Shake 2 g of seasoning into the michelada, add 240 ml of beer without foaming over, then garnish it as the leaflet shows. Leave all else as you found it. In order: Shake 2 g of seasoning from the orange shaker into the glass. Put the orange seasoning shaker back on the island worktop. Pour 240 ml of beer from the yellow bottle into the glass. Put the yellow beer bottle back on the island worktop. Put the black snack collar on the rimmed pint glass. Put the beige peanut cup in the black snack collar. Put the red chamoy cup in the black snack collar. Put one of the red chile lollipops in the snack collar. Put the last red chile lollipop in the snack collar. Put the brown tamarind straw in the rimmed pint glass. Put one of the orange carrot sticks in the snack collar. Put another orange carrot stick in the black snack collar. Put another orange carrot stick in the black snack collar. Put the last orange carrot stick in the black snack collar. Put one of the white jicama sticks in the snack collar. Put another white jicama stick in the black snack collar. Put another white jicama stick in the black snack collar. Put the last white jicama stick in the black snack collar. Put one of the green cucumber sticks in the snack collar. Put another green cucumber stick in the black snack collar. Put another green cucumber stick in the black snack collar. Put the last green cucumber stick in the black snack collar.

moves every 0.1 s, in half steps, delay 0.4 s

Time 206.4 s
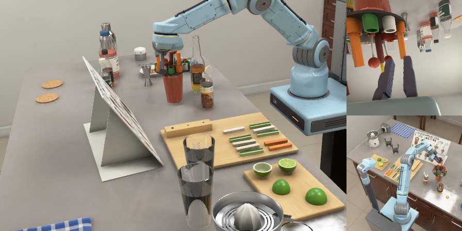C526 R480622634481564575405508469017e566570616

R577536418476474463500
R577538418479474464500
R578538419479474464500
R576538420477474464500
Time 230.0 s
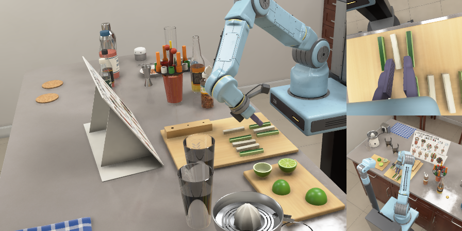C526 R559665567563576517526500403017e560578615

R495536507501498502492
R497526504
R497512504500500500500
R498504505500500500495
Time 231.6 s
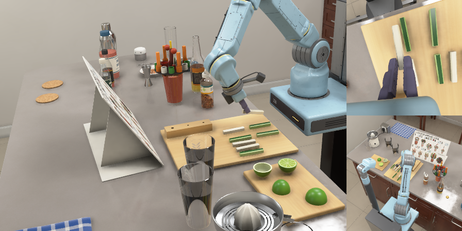C526 R548656583538592513517507402011e571561626

R436450573501514545500
R434448572501514546500
R431446571500512547500
R432446569500512547500
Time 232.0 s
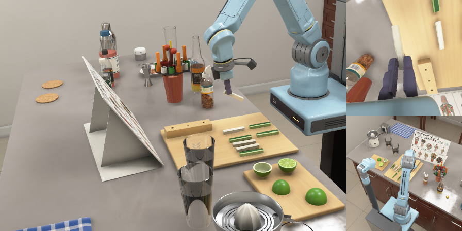C526 R535645600507599511505511401011e583550637

R433444571499514546500
R435442570501514545500
R443442577502512544500
R452446581501512542500
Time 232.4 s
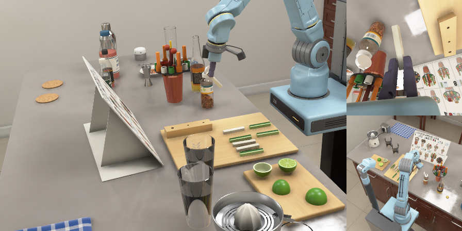C526 R518633618471595512490510401011e593544644

R460452584500512540500
R464464579500512540500
R471486558501510533500
R480506531501506524500
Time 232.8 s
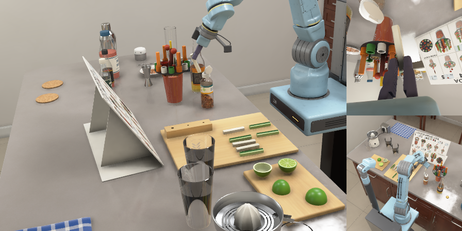C526 R508622632447583516480506402011e601541650

R488512511502504512500
hold
hold
hold
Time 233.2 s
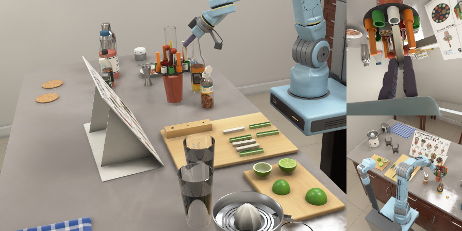C526 R502618645430568521472501404011e604540651

R502508499498500501500
R504516498
R503522496e491504500
R501522497
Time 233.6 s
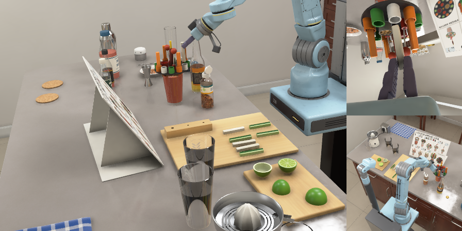C526 R501619645428566522471500404011e603540650

R501524502
R500522500
R500514500
hold
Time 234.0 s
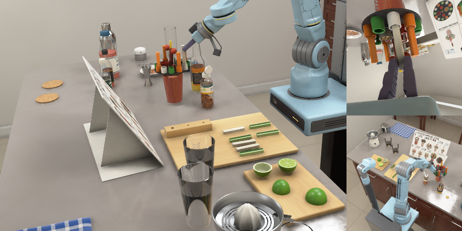C526 R502623645428566522471500404011e602541650

hold
hold
R500500500500500500510
R500500500500500500506
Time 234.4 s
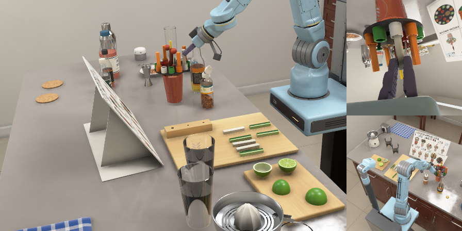C526 R502626645428566521471500404011e600541649

hold
R499500498
hold
R499500498
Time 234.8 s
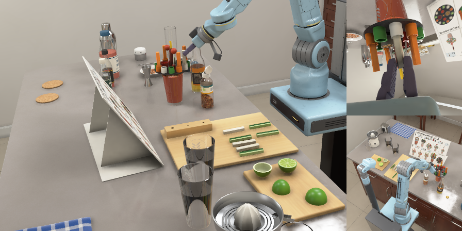C526 R502626645428566521471500404021e600541649

R499500498
hold
hold
hold
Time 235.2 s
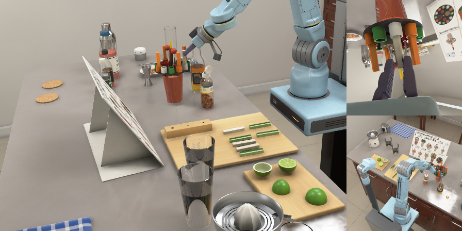C526 R502626645428566521471500404017e600541649

R515486494
R531474486
R542476472499496489500
R541488457500492478500
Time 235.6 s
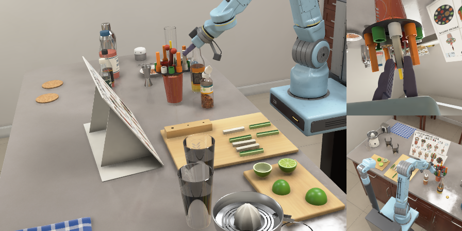C526 R502626645428566521471500404017e600541649

R540498441501490472500
R542512420500490466500e490502494
R539528406499488462500
R532538400500488462500
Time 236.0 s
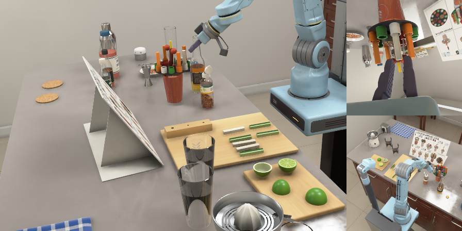C526 R509622639433572519474502404017e606540652

R533540398500488462500
R533540398499488462500
R532542400499488462500
R530540401500488464500
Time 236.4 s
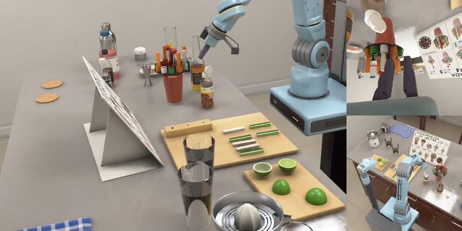C526 R518627618455588515484508402017e602541648

R530540401500488464500
R531540403500488464500
R531540403500488464503
R530540401500490464503
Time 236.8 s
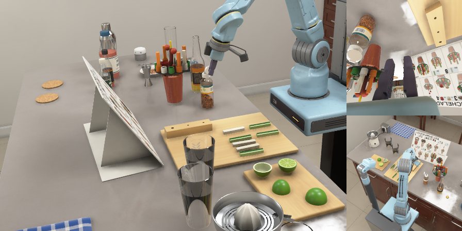C526 R525636596480597511496510401017e590546638

R529540404500490466503
R531540403500488464500
R531540403500488464500
R530540406500488464500
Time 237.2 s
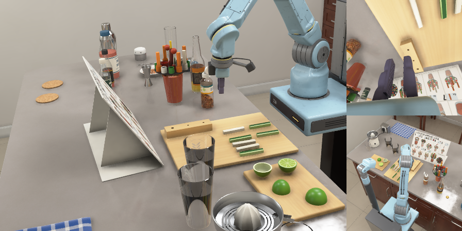C526 R531643577502599510505510401020e578557626

R529544408499488462500
R528552414500488460500
R522556428499488462500
R514552457499490471500
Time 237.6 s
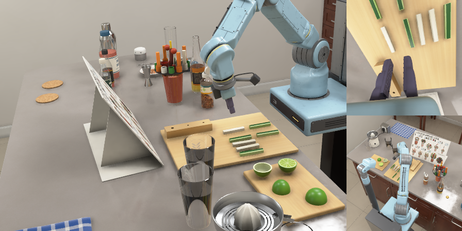C526 R538652554531594512518507402020e566573612

R505540484499494480500
R501522497
hold
hold
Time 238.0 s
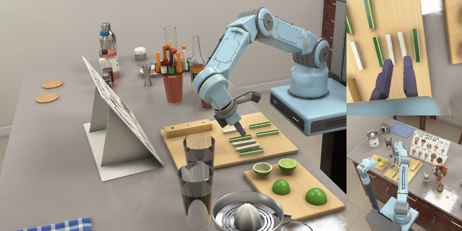C526 R542662541551585515526501403020e559596599

R500500500
hold
hold
R497512504500502500500
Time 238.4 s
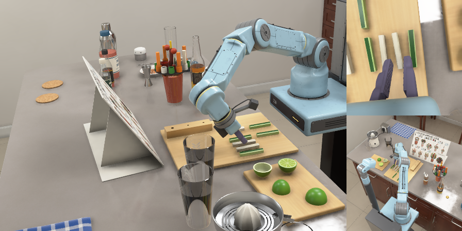C526 R542665541554583515527500404020e557600598

R490528507
R490538507500502500500
R493538504500502500489
R497526504
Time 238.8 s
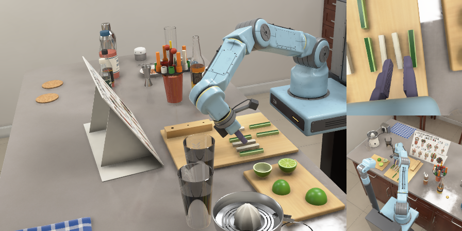C526 R542666541554583515527500404020e557600598

R497512504
R497502504500500500495
R497504504
hold
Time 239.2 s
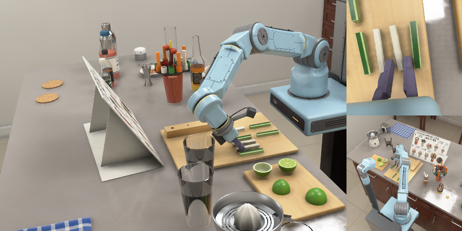C526 R540673542555583514525499403012e555603598

R499504503501500502504
hold
hold
hold
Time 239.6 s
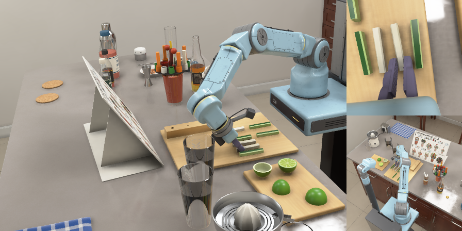C526 R540673542555583514525499403011e555603598

hold
R497480504501500502500
R492456511505504506500e503470514
R475440535512516519500
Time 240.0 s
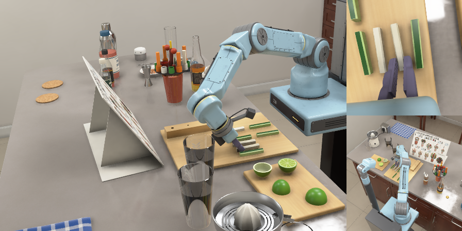C526 R540673542554583514525500403011e555603598

R457442565519528528500
R447448581524532533500
R443454586525532535500
R444454587525532535500
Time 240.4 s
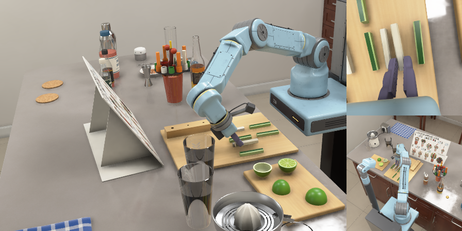C526 R538665546550586515520506402011e556596601

R444454587525532536500
R442452588526532538500
R442452588526534538500
R443452590525534536500
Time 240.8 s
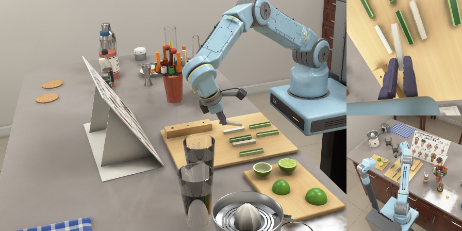C526 R525654567529593522488526404011e561580610

R443452590528534537500
R445452589528534537500
R445452589526534538500
R445454589526534538500
